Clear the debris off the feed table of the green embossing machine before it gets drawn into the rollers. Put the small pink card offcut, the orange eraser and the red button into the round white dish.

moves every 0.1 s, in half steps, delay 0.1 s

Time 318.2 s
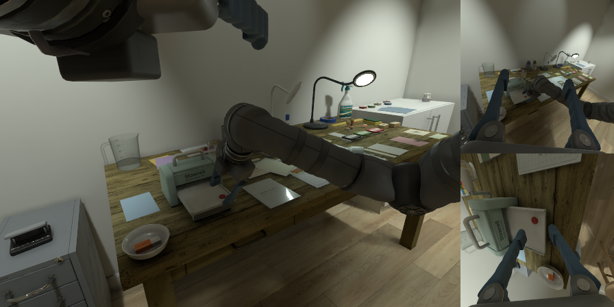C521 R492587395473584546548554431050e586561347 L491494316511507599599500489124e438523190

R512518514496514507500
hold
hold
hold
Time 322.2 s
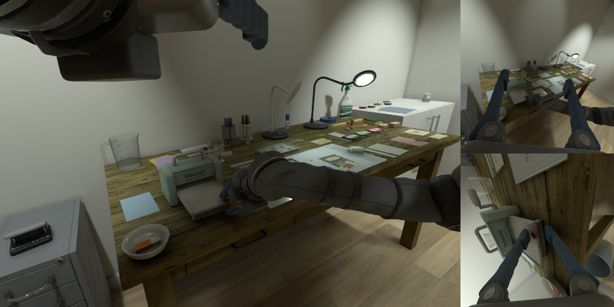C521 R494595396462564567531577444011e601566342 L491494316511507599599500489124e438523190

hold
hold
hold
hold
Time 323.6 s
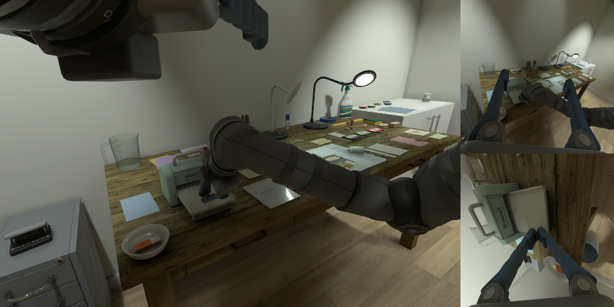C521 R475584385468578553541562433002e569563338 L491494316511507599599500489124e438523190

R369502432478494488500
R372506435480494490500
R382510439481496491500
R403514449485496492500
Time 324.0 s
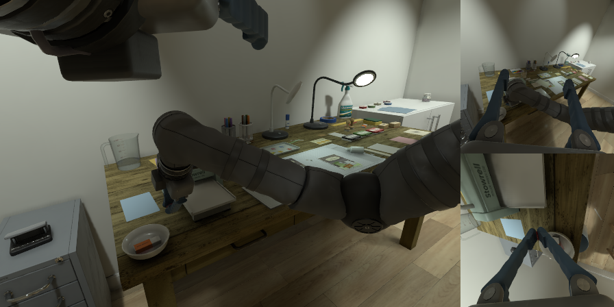C521 R453585375473586543547551428002e547554332 L491494316511507599599500489124e438523190

R430516464490498493500
R459512479494498497500
hold
hold
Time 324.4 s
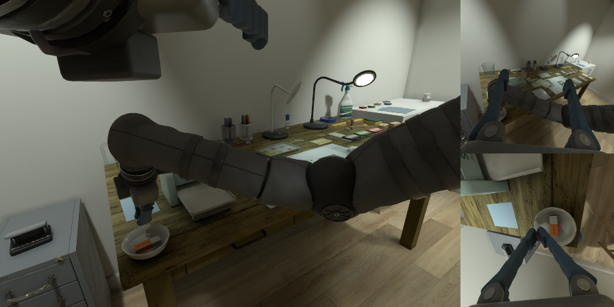C521 R442587369476589538550545426002e538548329 L491494316511507599599500489124e438523190

hold
hold
R501516501
R503530500
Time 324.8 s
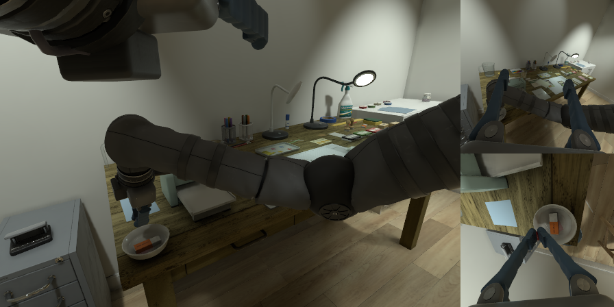C521 R442588368475589537550545426002e538548329 L491494316511507599599500489124e438523190

R504544501499500499500
R503548500499500499510
R503544500500500500507
R501536499
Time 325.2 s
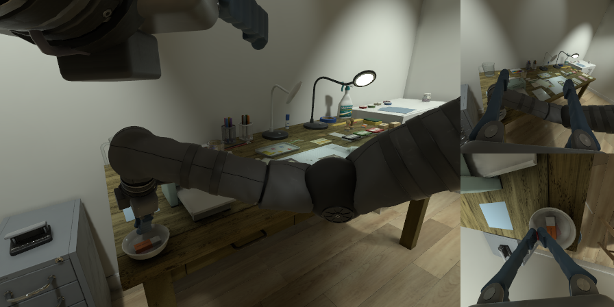C521 R442594368476590537550544425002e539549329 L491494316511507599599500489124e438523190

R500522500
R500512500
hold
hold
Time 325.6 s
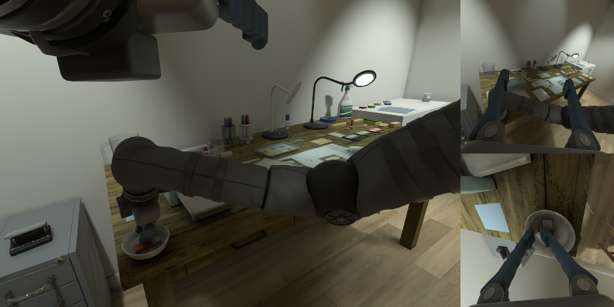C521 R442598368475590537550544426013e540550329 L491494316511507599599500489124e438523190

hold
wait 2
R500480500
R500458500500500500504
R501426496
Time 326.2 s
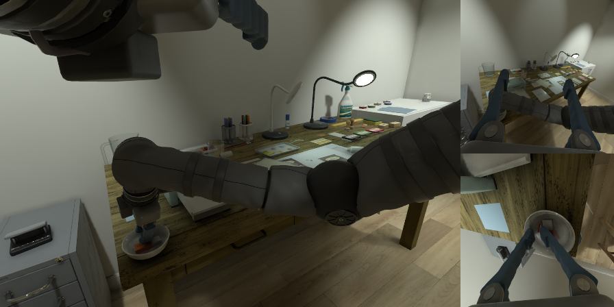C521 R442597368475590537550545426013e540549329 L491494316511507599599500489124e438523190

R508408488500500500535
R523406466e497506486
R540416442499500499540
R553432421499500499535
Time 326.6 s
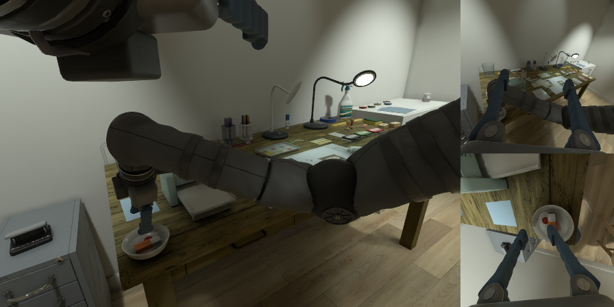C521 R443585366475589537550545426048e539549328 L491494316511507599599500489124e438523190

R561442409499500499540
R561452409501502499529
R557458417501502499525
R548468433
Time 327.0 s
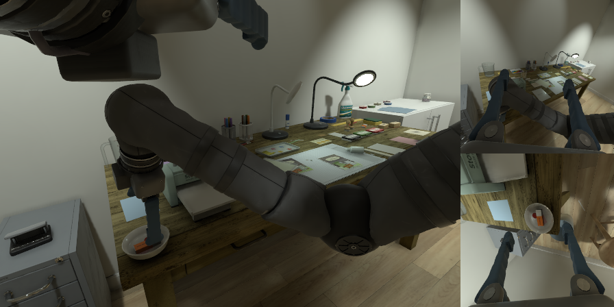C521 R453573351474589536550545426117e541558315 L491494316511507599599500489124e438523190

R536476452
R521486471
R511494485
hold
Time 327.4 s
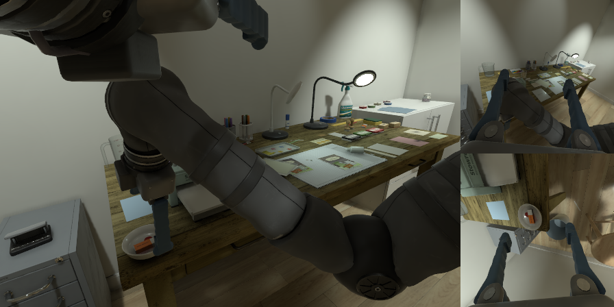C521 R459569344474589537550545426124e541561307 L491494316511507599599500489124e438523190

hold
hold
hold
hold
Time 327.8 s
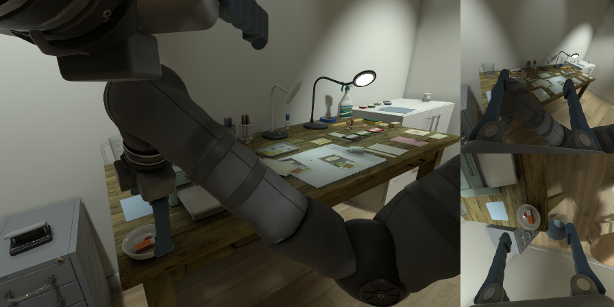C521 R459569343475590537550544425124e541561306 L491494316511507599599500489124e438523190

hold
hold
hold
hold
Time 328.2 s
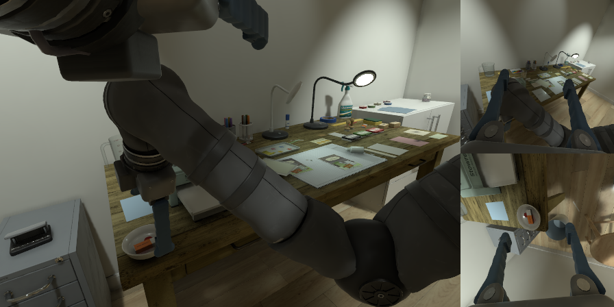C521 R459569343475590537550544425124e541561306 L491494316511507599599500489124e438523190

hold
hold
hold
hold
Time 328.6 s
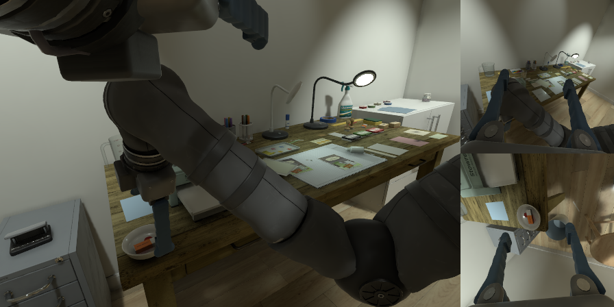C521 R459569343475590537550544425124e541561306 L491494316511507599599500489124e438523190

done
